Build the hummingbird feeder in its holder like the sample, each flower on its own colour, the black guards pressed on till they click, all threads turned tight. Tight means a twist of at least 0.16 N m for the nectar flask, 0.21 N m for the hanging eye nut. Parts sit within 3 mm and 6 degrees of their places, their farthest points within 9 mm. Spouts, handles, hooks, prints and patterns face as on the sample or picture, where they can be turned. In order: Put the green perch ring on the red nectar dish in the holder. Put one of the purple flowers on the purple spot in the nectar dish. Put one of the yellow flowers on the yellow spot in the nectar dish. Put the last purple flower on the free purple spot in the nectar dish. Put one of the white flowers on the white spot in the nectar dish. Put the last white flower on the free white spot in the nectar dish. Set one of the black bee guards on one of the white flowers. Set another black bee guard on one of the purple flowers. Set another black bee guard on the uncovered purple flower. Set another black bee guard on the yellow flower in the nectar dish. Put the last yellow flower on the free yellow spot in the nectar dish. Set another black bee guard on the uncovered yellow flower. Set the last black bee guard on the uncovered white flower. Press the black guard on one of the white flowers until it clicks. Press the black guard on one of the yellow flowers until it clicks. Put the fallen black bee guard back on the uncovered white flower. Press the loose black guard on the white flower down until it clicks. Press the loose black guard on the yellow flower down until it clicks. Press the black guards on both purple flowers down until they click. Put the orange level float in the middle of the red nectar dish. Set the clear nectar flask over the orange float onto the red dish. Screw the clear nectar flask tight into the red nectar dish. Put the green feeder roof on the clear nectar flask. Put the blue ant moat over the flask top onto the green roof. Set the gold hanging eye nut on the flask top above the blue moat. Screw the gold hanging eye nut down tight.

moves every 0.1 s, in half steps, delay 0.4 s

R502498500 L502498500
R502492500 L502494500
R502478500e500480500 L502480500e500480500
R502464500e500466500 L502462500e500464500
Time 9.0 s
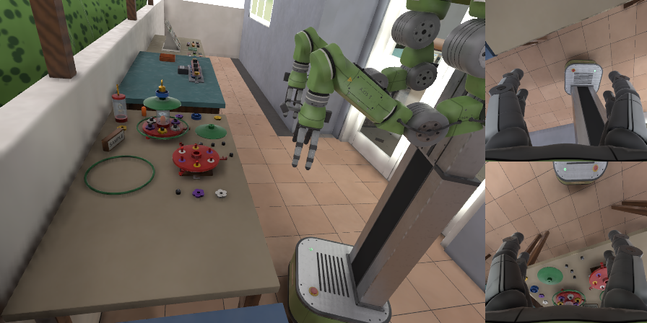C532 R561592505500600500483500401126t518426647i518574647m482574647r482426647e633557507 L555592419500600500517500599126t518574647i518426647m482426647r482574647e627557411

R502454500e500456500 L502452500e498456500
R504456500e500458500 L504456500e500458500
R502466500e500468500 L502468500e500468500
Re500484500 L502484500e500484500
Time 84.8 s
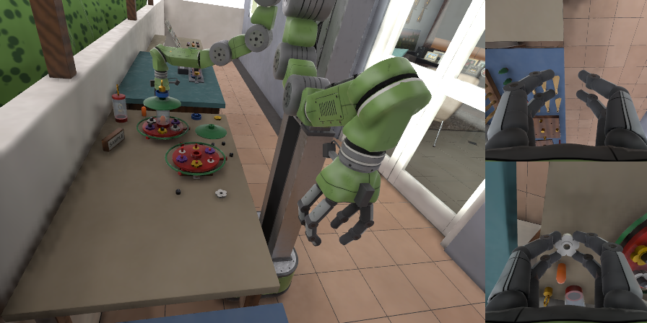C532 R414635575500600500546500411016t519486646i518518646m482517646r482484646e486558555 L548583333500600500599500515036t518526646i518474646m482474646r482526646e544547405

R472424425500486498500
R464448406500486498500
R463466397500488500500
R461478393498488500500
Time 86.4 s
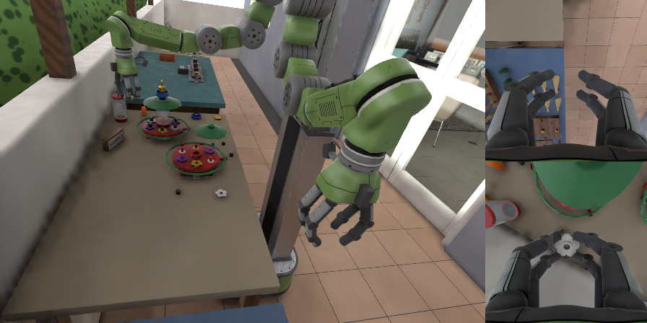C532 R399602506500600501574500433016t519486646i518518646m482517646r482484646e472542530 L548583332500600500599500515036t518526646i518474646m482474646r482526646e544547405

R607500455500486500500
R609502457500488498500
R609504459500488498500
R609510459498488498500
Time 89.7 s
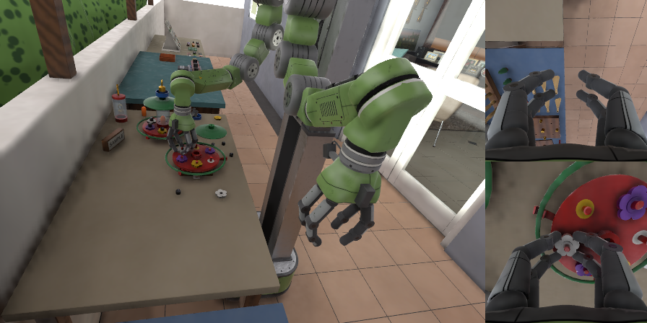C532 R458634473500600500591500458017t519486646i518518646m482518646r482484646e510564529 L548583333500600500599500515036t518526646i518474646m482474646r482526646e544547405

R500470502t500493500i500506500m500505500r500495500
R500462502t499488499i500510499m500511499r500490499
R502454502t499490500i500508500m500509500r500492500
R504450500500498500500t499495500i500503500m500504500
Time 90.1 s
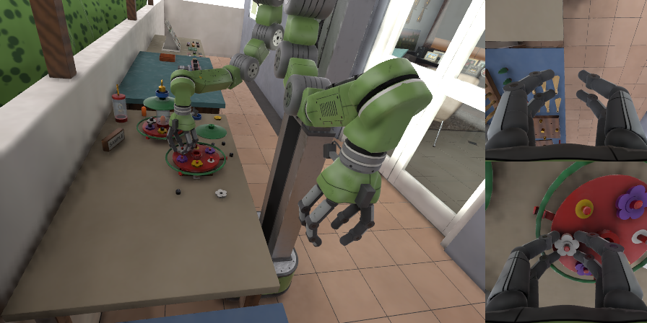C532 R458634473500600500591500458021t519483647i518520647m482520647r482481647e510564530 L548583332500600500599500515036t518526646i518474646m482474646r482526646e544547405

R518450486500490500500
R532450467500480500500
R550448451500472500500
R559448442500468500500
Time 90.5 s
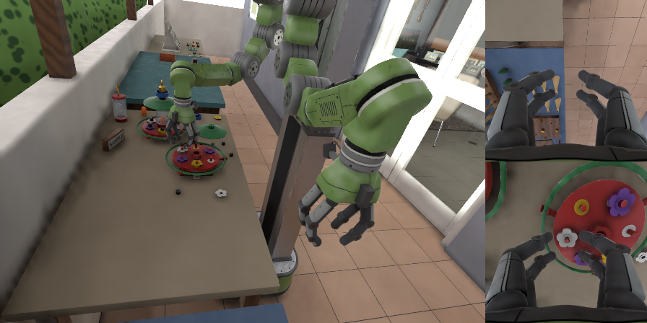C532 R458624473500600500591500458041t518472647i518529646m482529647r482473647e510562530 L548583333500600500599500515036t518526646i518474646m482474646r482526646e544547405

R567460435500464500500
R570474429500464500500
R574488428500464500500
R574496428500464498500
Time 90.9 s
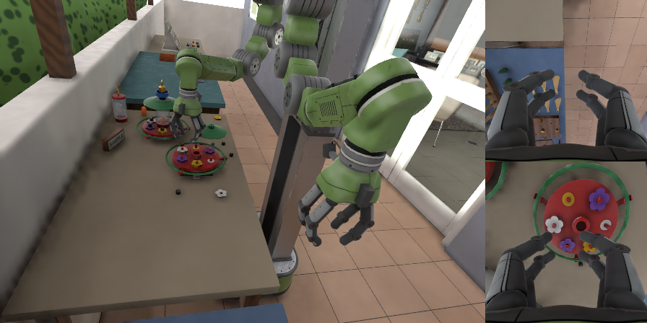C532 R467614464499600500597501475041t518472647i518528647m482528647r482472647e511559527 L548583333500600500599500515036t518526646i518474646m482474646r482526646e544547405

R572512429498464498500
R568528433498464498500
R558554444498466500500
R550570451498466500500
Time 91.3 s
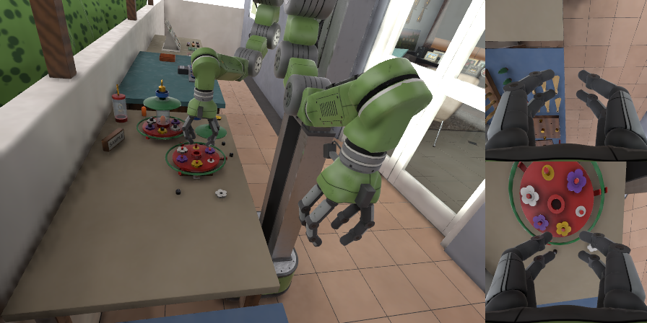C532 R479611450499600500600501497040t518472647i518528647m482528647r482472647e512557521 L548583333500600500599500515036t518526646i518474646m482474646r482526646e544547405

R540580462498464500500
R531574469498464500500
R525566476498464500500
R520552480496466500500
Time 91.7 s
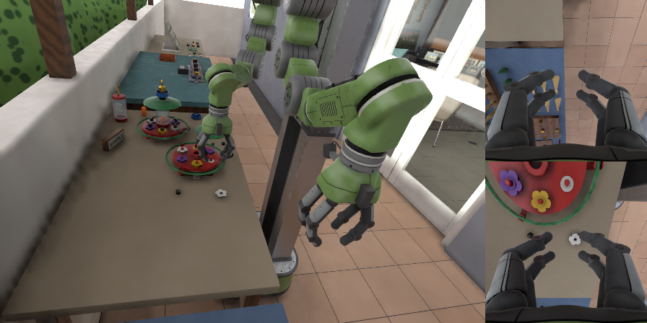C532 R492619437499600501597500522040t518472647i518528647m482528647r482472647e514557512 L548583332500600500599500515036t518526646i518474646m482474646r482526646e544547405

R515538488496472500500
R511524493498480500500
R504510498498490500500
R502504502
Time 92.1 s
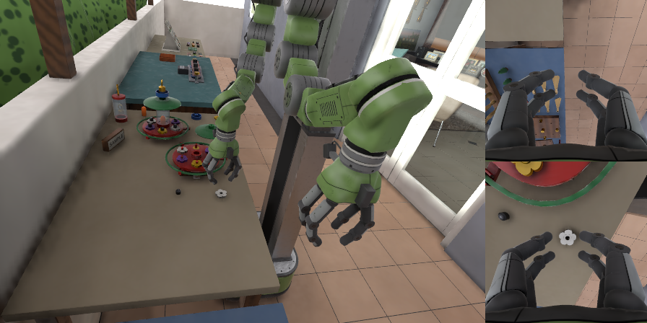C532 R499633430499600501588500547040t518472647i518528647m482528647r482472647e515558505 L548583332500600500599500515036t518526646i518474646m482474646r482526646e544547405

hold
R500498502500500500500
hold
hold
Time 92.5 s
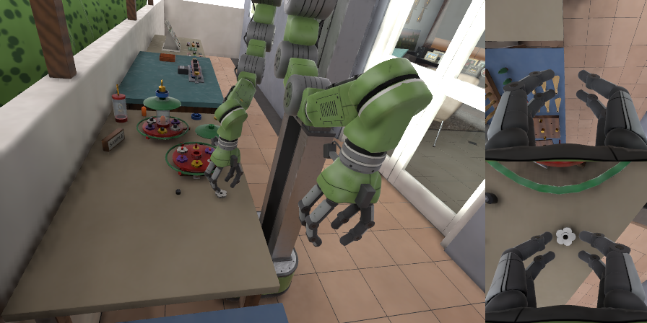C532 R500638428500600500582500557040t518472647i518528647m482528647r482472647e515559503 L548583332500600500599500515036t518526646i518474646m482474646r482526646e544547405

R500514502500512500500
R500526502500522500500
R500536504500528500500
R500536502498528500500
R502528502498528500500
R502518502500526500500
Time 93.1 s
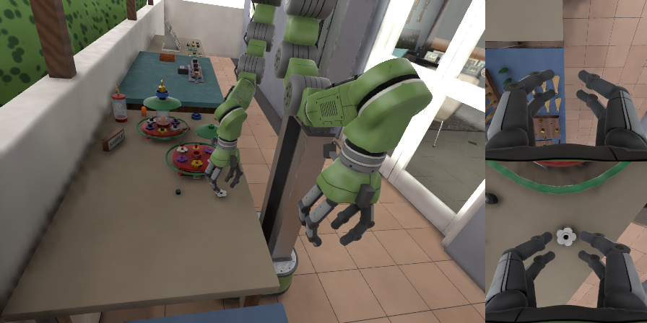C532 R500638428500600500584500555040t518472647i518528647m482528647r482472647e515559502 L548583333500600500599500515036t518526646i518474646m482474646r482526646e544547405

R502508502500518500500
hold
hold
R500500502t500503500i500497500m500497500r500503500
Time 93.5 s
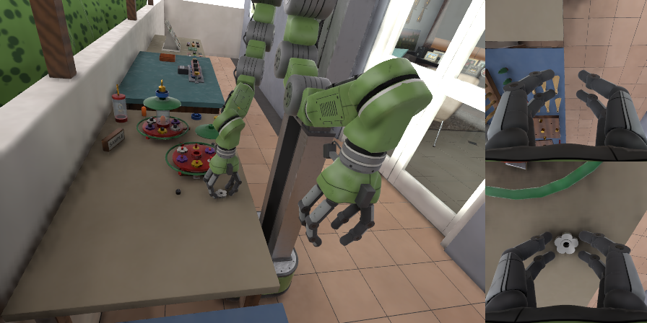C532 R500646428500600500594500535040t518472647i518528647m482528647r482472647e515560500 L548583332500600500599500515036t518526646i518474646m482474646r482526646e544547405

Rt500509500i500492500m500492500r500509500
Rt500512500i500488500m500488500r500512500
R502502502t500512500i500488500m500488500r500512500
Rt500506500i500489500m500488500
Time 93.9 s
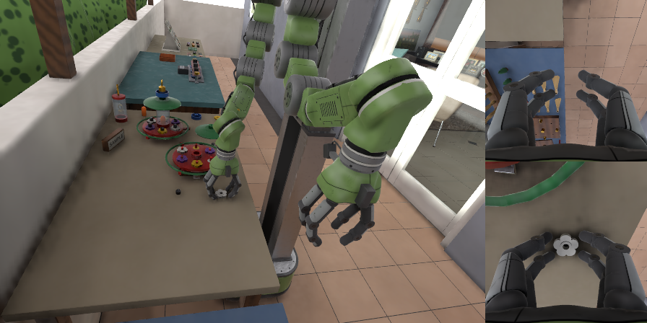C532 R500647428500600500596500530040t518472647i518528647m482528647r482473647e515560500 L548583333500600500599500515036t518526646i518474646m482474646r482526646e544547405

Rt500502499i500497499m500497499r500504499
Rt500508496i500490495m500490495r500511495
Rt500513494i500483492m500483492r500519491
Rt500515494i500480492m500480492r500521491
